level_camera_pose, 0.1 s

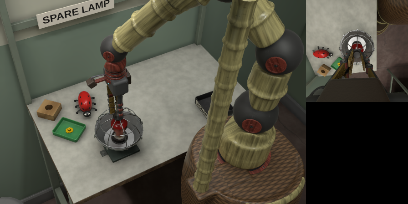R -80 1034 905, 1 100 0, 43 0 -90, 24. Camera 1241, 3 74 68, 100 -4 0
R480759476501600500543500410024

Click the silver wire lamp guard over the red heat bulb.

R480760476501600500543500410014
